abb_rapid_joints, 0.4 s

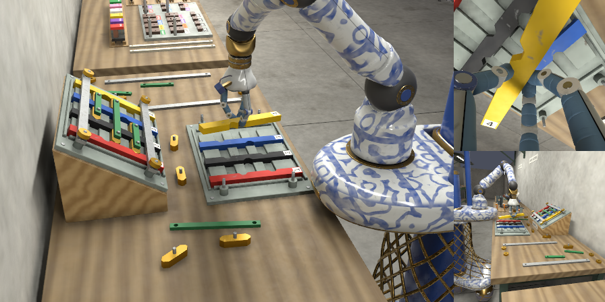R joints -14 41 -70 121 52 55 -11, 357 -250 119, 3 1 -100, 27 -96 0, 9, tips 0 -27 145, 5 2 146, -4 2 146. Torso joints 584. Base. Camera 621 1040 784, -15 -85 -51, -98 18 0
MoveAbsJ [-13.5,41.4,-69.6,120.5,51.8,55.0,-11.4], vmax, fine, tool0;
g_MoveTo 9.1;
Set_thumb [0.0,-27.3,145.4];
Set_index [5.4,1.7,145.5];
Set_middle [-4.4,2.0,146.3];
Set_torso [583.5];
Set_base [0.0,0.0,0.0];

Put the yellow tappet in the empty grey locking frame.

MoveAbsJ [3.9,50.5,-64.0,109.1,57.0,58.6,-9.8], vmax, fine, tool0;
g_MoveTo 24.9;
Set_thumb [0.0,-3.9,133.9];
Set_index [-23.6,-13.9,118.9];
Set_middle [26.2,-15.1,117.6];
